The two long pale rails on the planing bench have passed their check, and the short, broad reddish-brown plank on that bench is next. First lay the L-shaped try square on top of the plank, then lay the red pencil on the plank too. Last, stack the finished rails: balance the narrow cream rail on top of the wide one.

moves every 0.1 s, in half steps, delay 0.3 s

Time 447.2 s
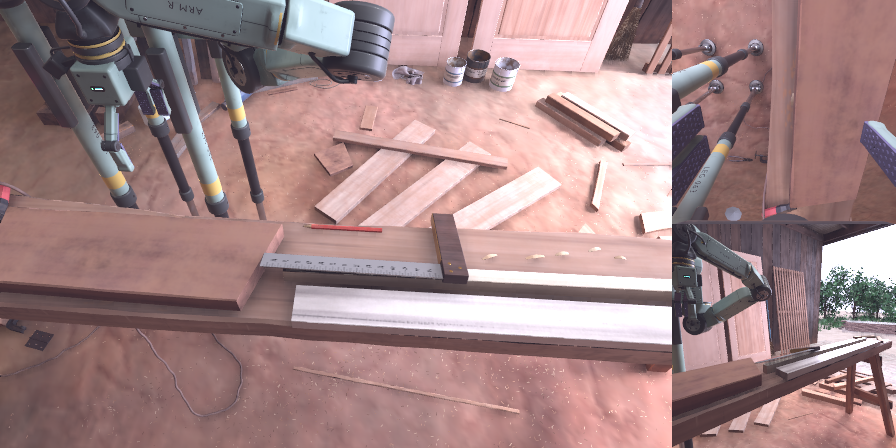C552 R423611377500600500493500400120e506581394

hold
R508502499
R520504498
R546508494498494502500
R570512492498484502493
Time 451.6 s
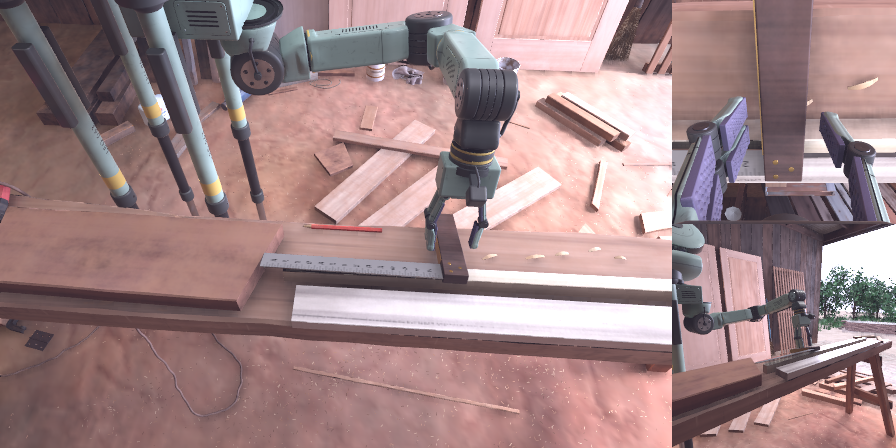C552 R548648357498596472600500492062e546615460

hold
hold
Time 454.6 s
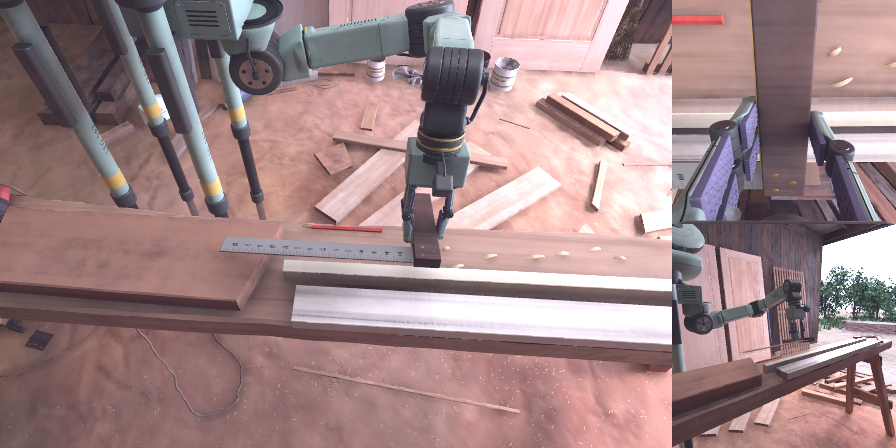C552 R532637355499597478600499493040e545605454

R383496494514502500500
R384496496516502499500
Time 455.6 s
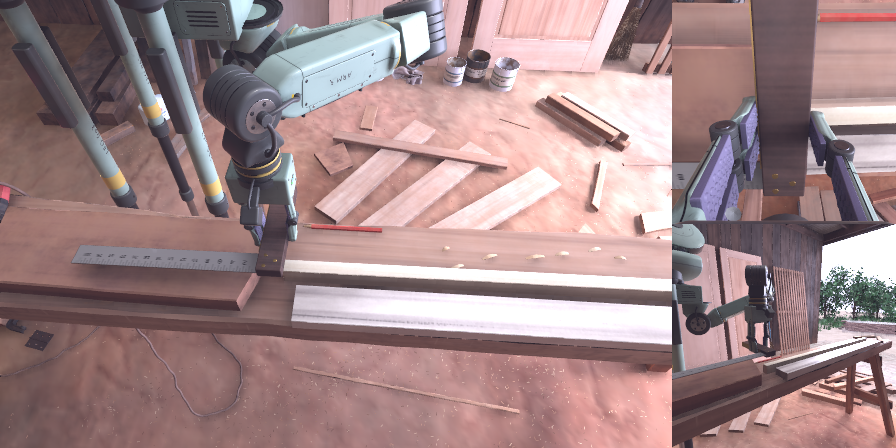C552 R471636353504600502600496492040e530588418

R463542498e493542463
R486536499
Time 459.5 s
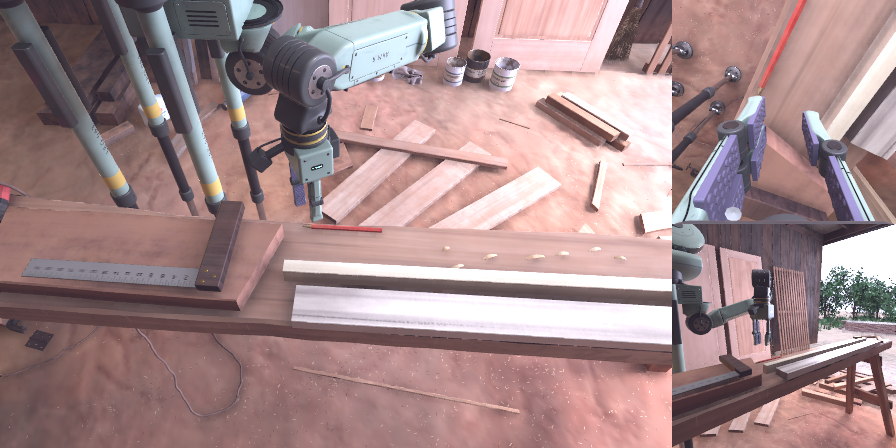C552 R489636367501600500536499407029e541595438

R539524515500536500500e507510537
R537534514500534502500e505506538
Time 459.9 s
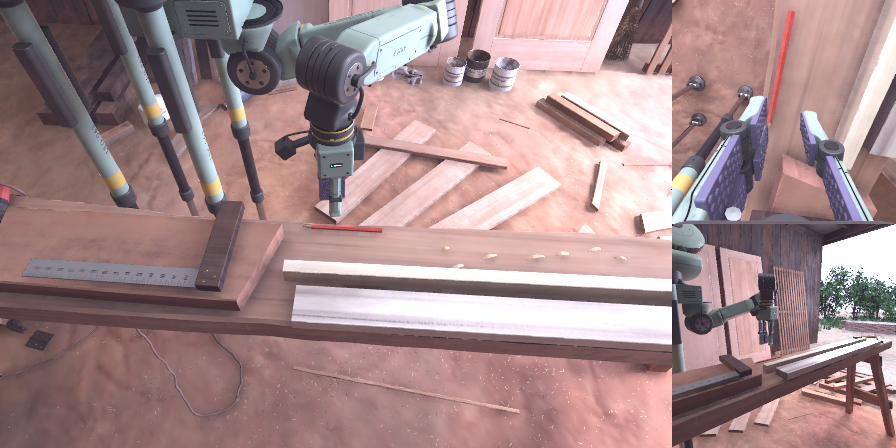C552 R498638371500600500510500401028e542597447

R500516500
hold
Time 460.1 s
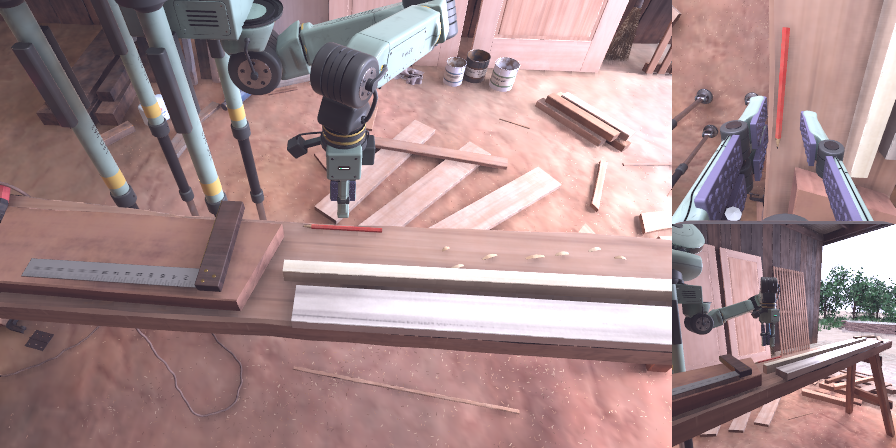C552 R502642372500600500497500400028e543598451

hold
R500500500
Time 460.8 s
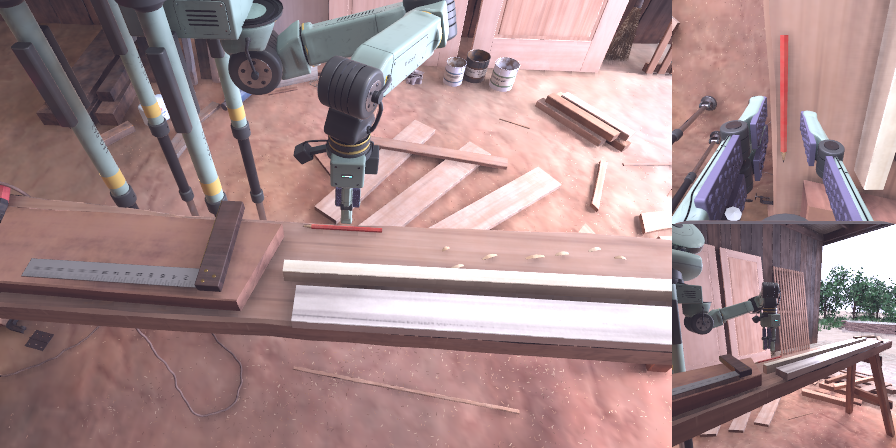C552 R503646373500600500493500400028e543599452

R500544500
R500532502
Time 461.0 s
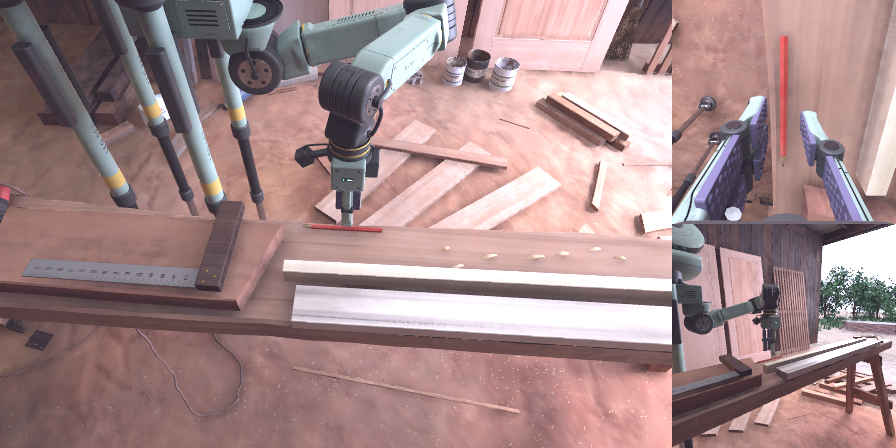C552 R504648373500600500493500400028e544600453

R500520500
R500516500
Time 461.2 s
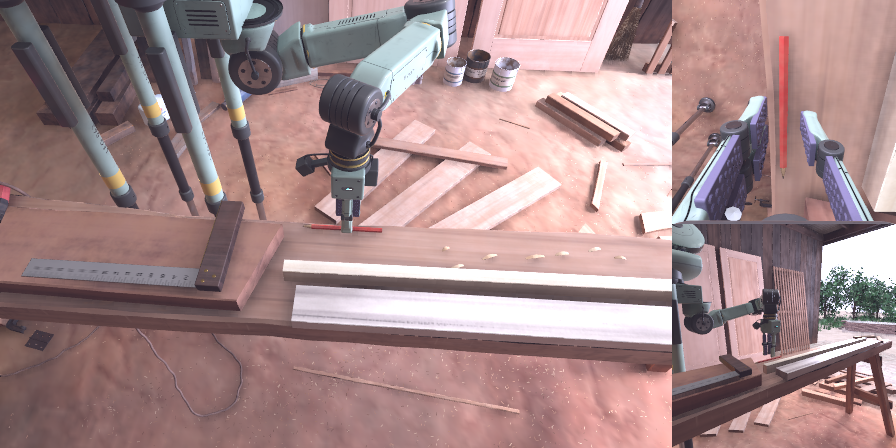C552 R504654373500600500493500400028e544602453

hold
hold
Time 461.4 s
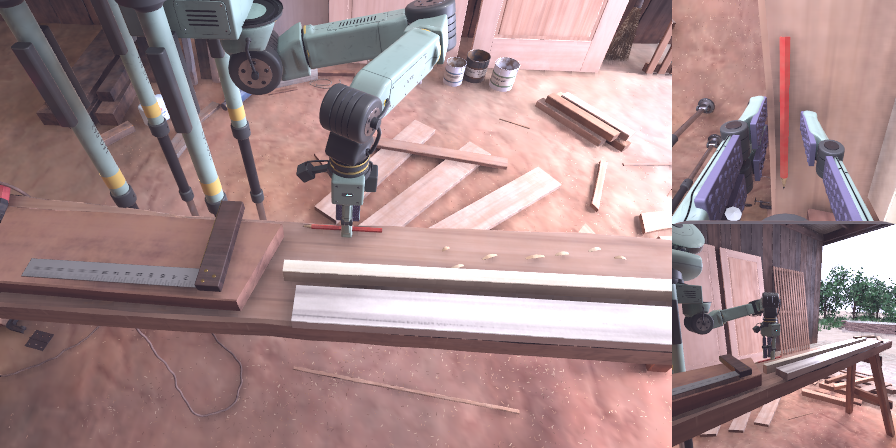C552 R504656373500600500493500400028e545604453

R500502500
hold
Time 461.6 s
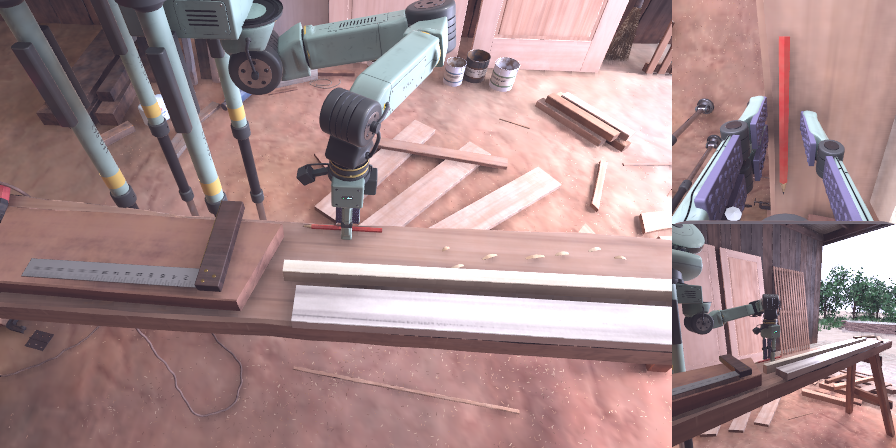C552 R504658373500600500493500400028e545605453

R500502500500502500490
R500502500500502500490
R500502500500500500490
R500502500500500500476
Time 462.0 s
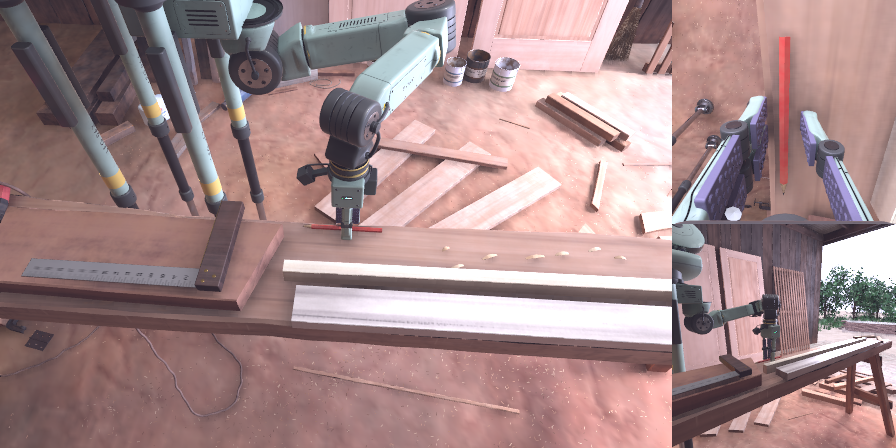C552 R504658373500600500493500400028e545605453

hold
hold
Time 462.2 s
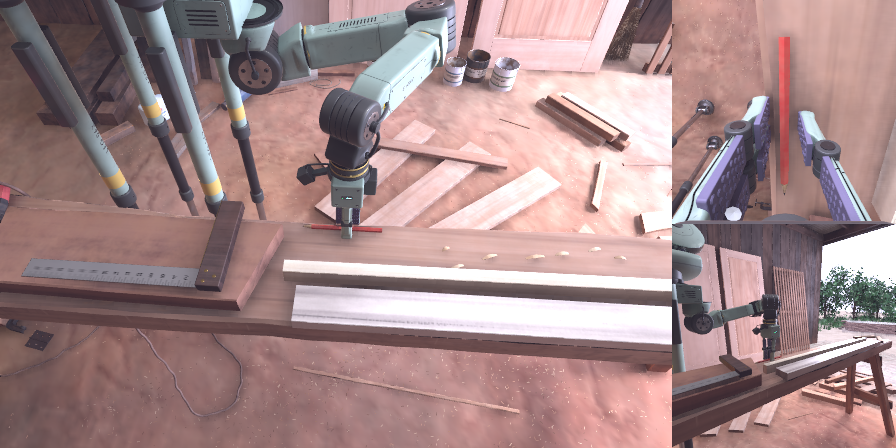C552 R504658373500600500492500400020e545605453

hold
hold
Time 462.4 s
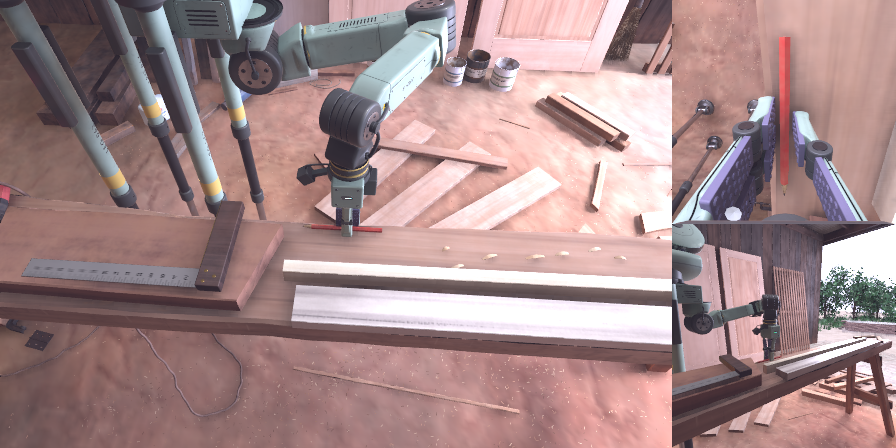C552 R504658373500600500492500400011e545605453

R500498500
R500486500
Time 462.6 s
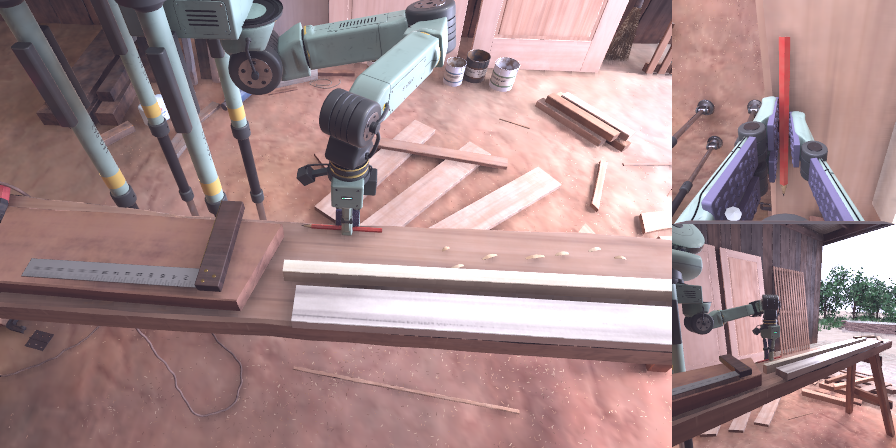C552 R504658373500600500492500400008e545605453

R500472500
R500448498
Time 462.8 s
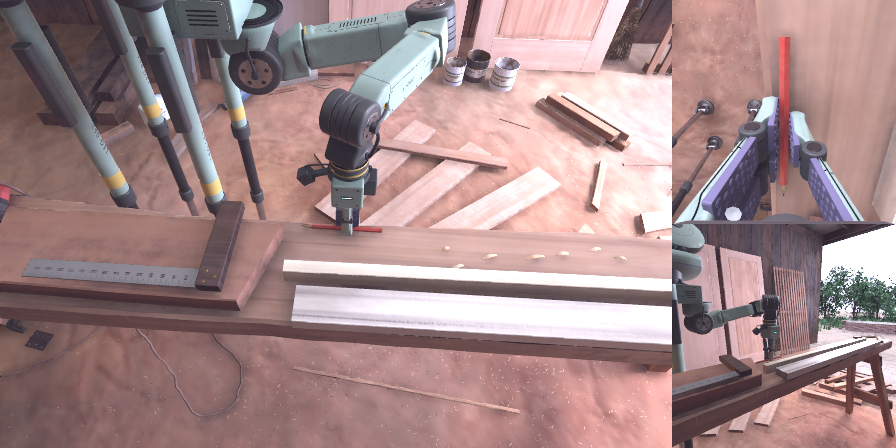C552 R504658373500600500492500400008e545605453

R500434498
R500440500
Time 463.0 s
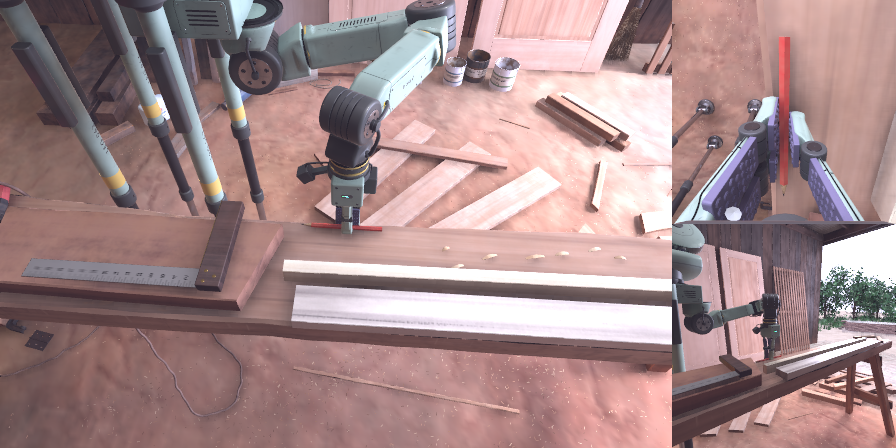C552 R504656373500600500492500400008e545604453

R500460500
R502480500
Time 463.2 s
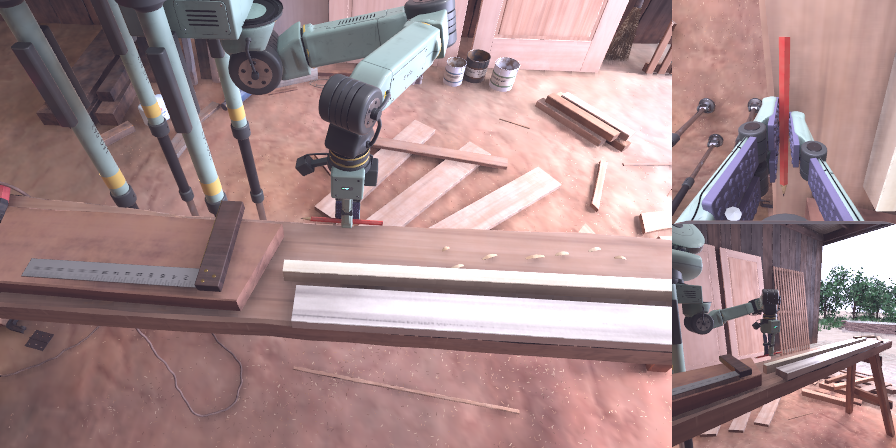C552 R504650373500600500492500400008e544602453

hold
hold
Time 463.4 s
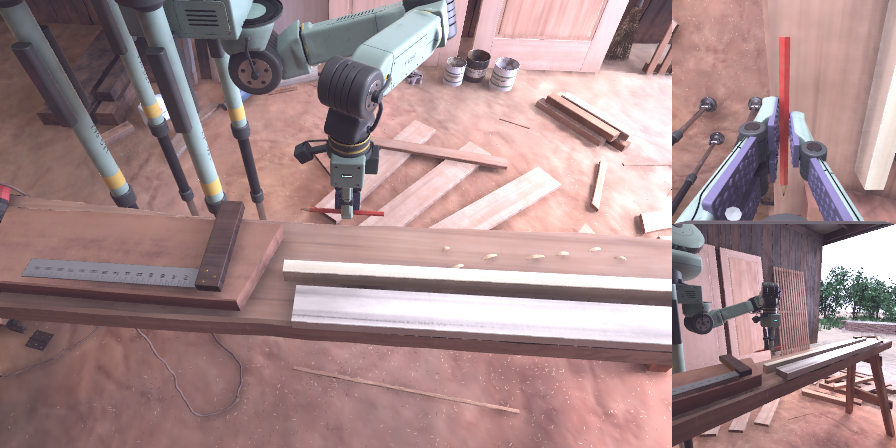C552 R504645373500600500492500400008e543599453

R489498498
R475492496
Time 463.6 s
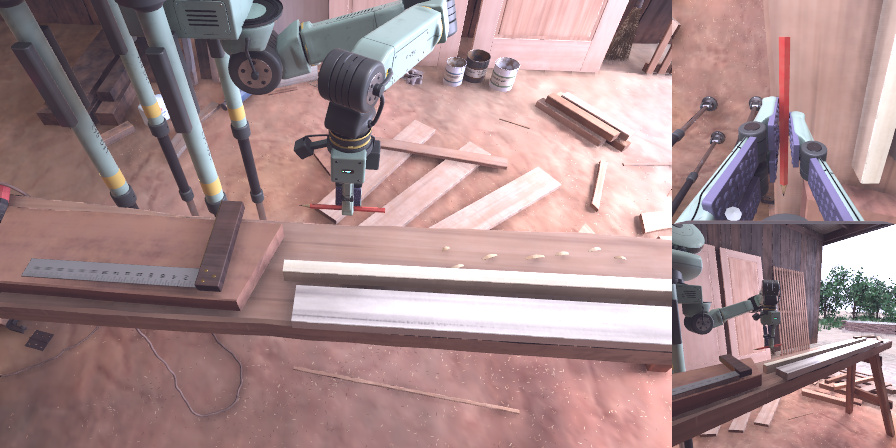C552 R504643373500600500492500400008e543598453

R452484492
R433478488
R414476483
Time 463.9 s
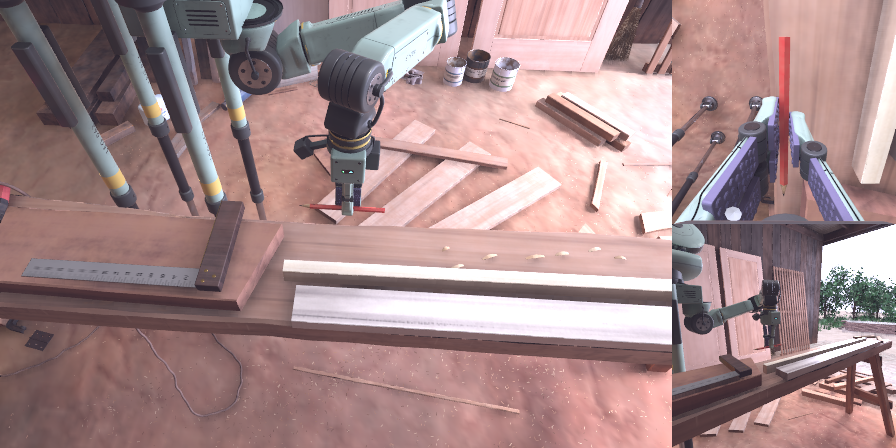C552 R503643372500600500492500400008e543598452

R401476481502500500500
R397482482
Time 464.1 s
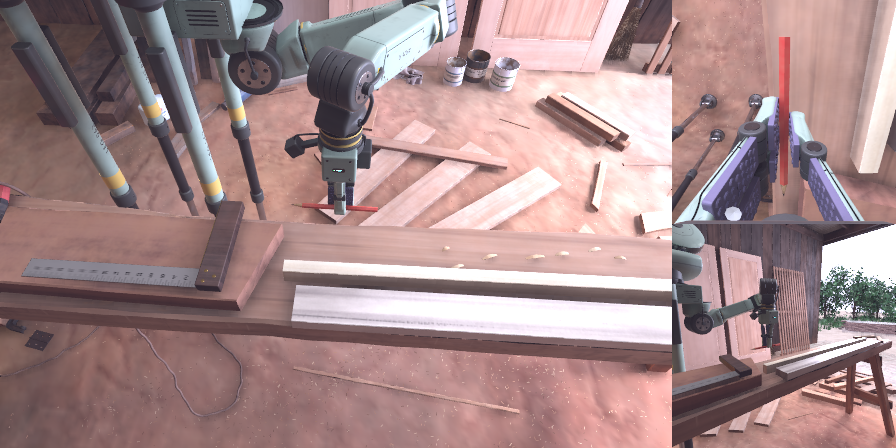C552 R499641372500600500492500400008e542596449

R395488480
R397494480e470502410
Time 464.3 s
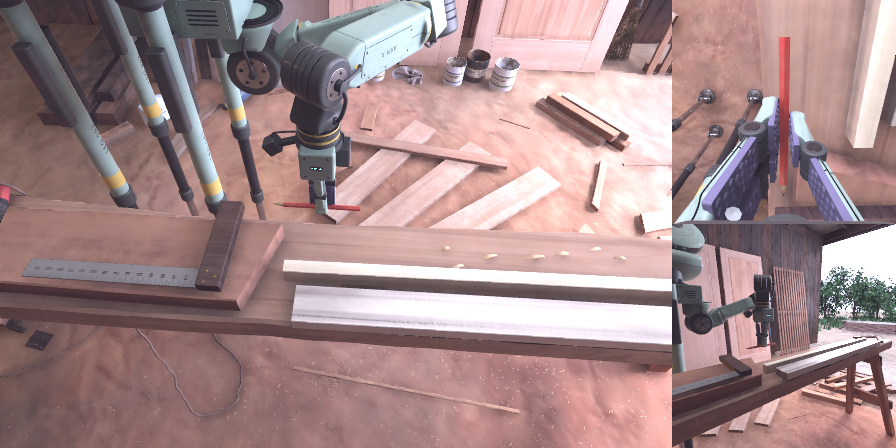C552 R490639370500600500492500400008e540592443

R397498482500502502500e465510405
R393500480e455502406
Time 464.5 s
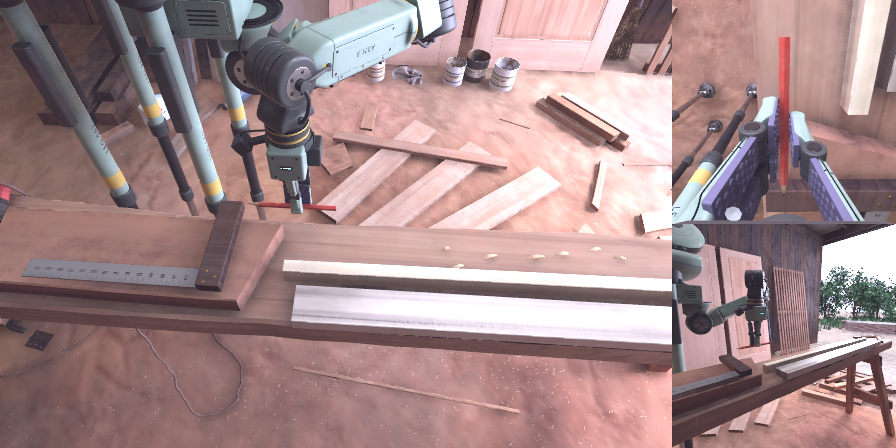C552 R479637368501600501492501400008e537588435

R395500482e451510405
R397500482500500502500e445510408
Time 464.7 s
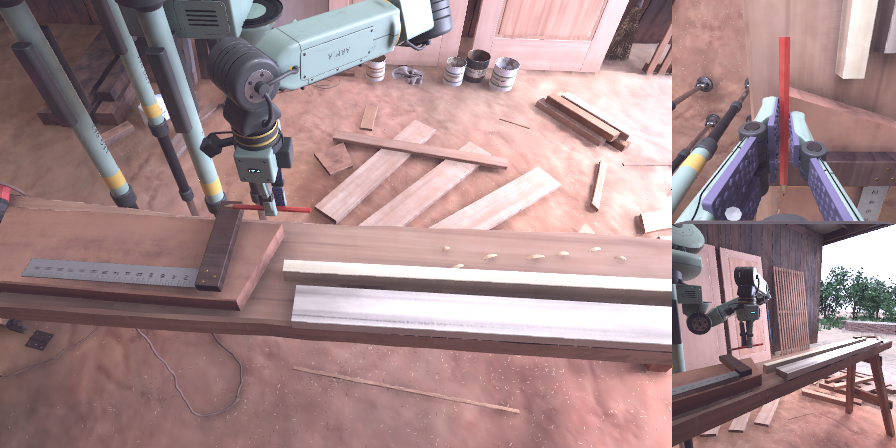C552 R468636366501600501492501400008e533586427

R399500479
R397500480e428488427
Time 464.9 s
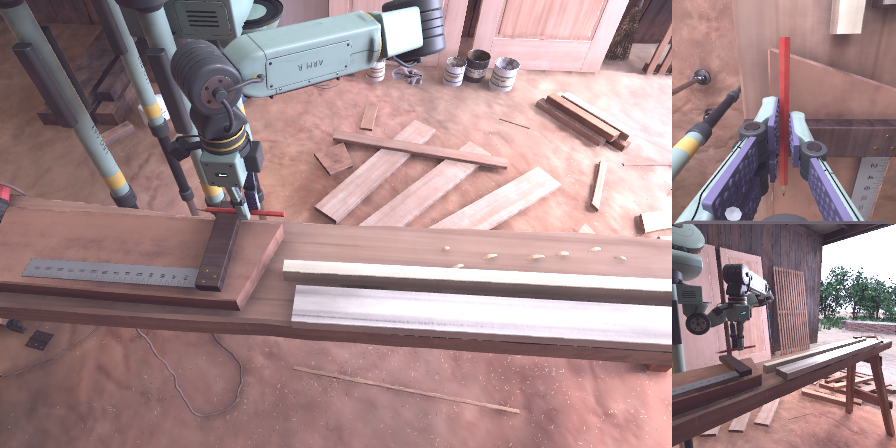C552 R457636364501600501491502400008e529587416

R395504482e425514420
R405518482e430526425
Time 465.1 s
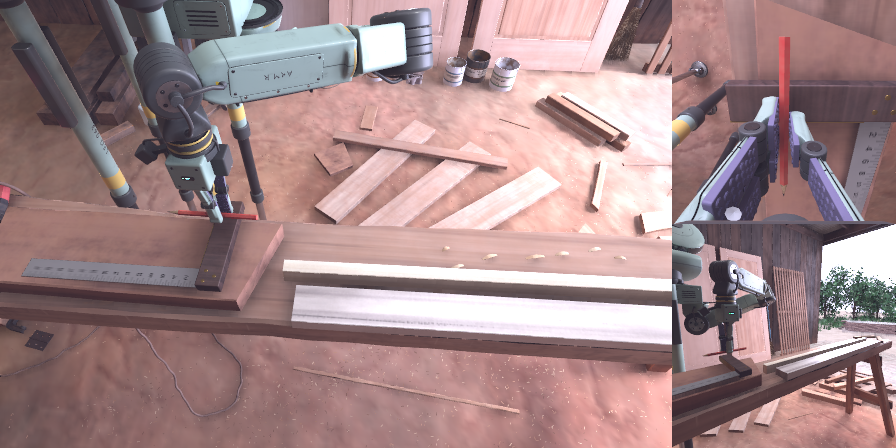C552 R446636362501600502491502400008e523588406

R418534484
R450544491500500500500
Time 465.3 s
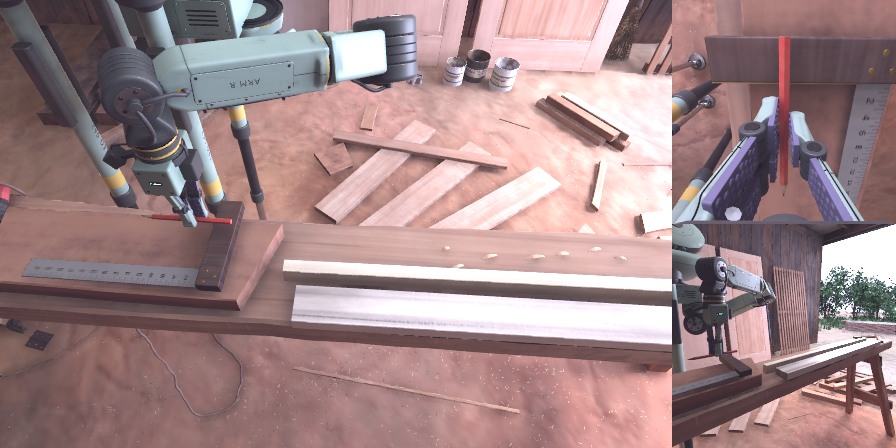C552 R435636360501600502491502400008e515586398

R481544497
R500534500
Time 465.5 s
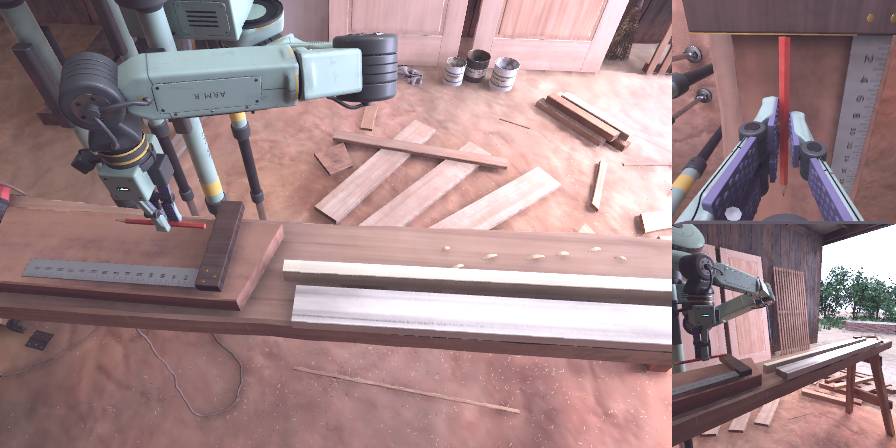C552 R425637358501600502491502400008e508589390

R502522500
R502510500
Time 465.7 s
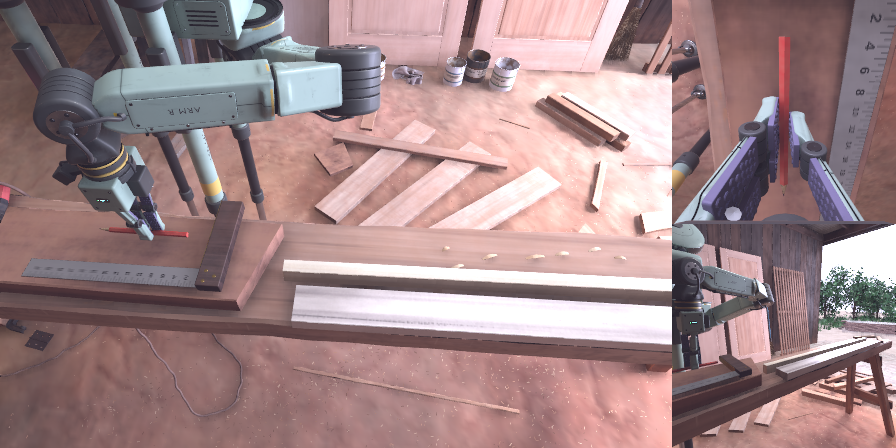C552 R418642357501600502491502400008e503590386

hold
R500500500
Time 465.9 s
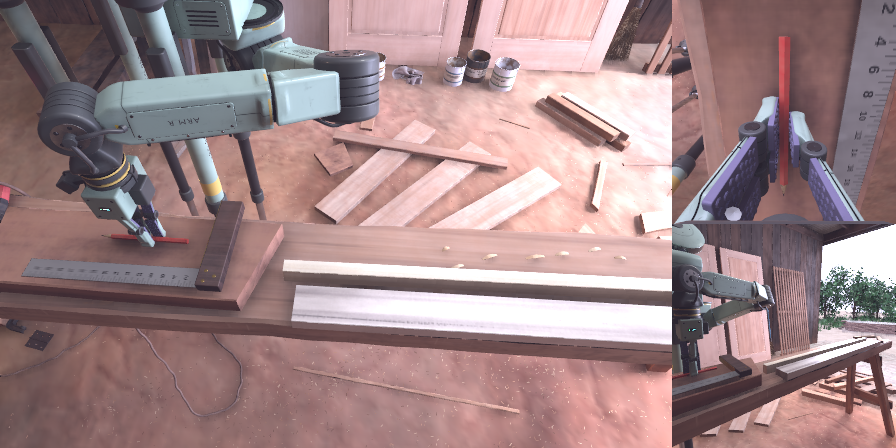C552 R418646357501600502491502400008e503592385

hold
R500500500500500500514
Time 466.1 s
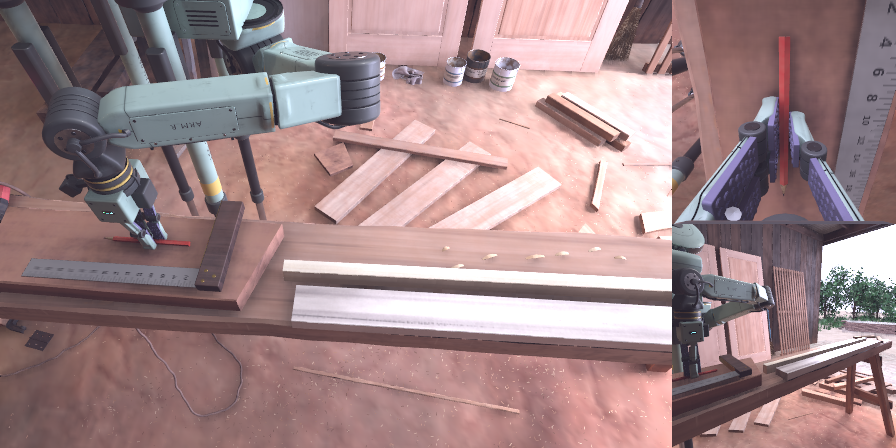C552 R418647357501600502491502400008e503593385

hold
hold
hold
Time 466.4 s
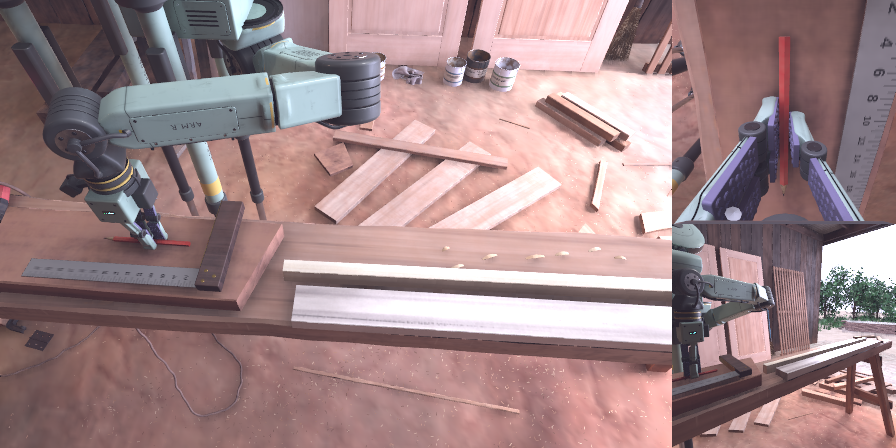C552 R418647357501600502491502400008e503593385

hold
hold
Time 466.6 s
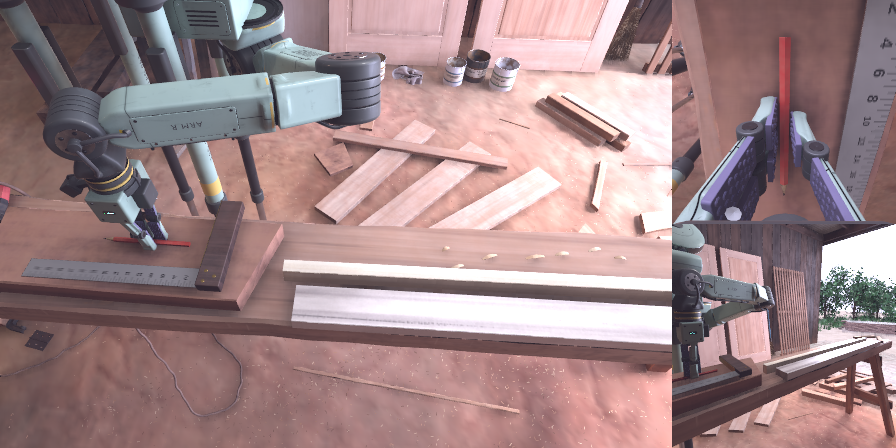C552 R418647357501600502491502400014e503593385

hold
hold
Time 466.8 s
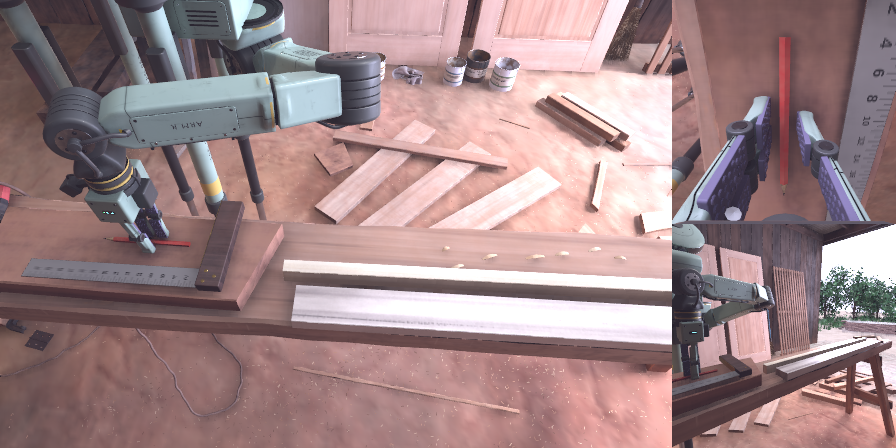C552 R418647357501600502491502400022e503593385

R500488500
R502472500
R516448497
R536436496
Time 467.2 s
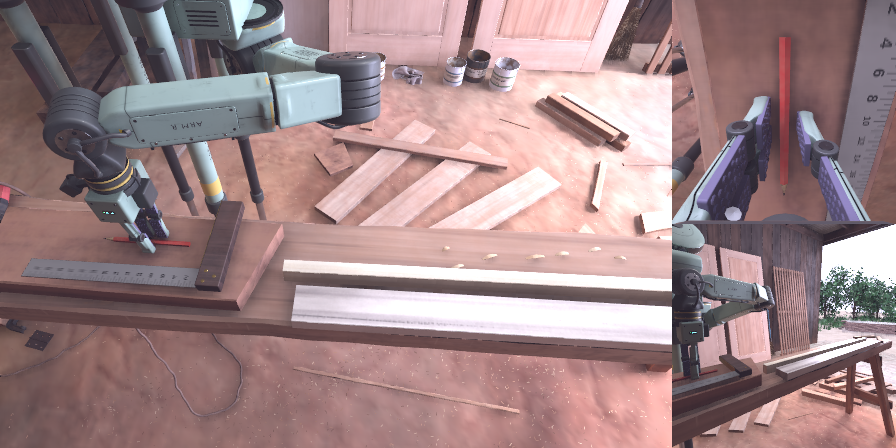C552 R418647357501600502491502400022e503593385

R568446494500500498500
R596472491499500494500
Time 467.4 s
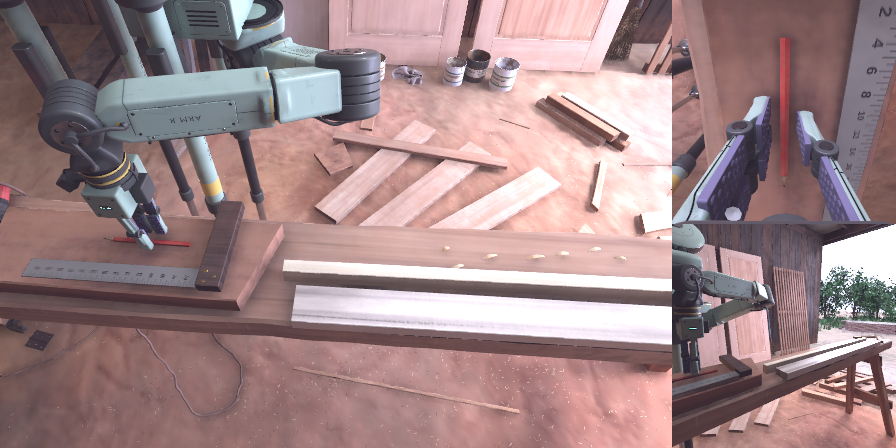C552 R419643357501600502491502400022e503591386

R614492488499500492500
R618500487501500492500
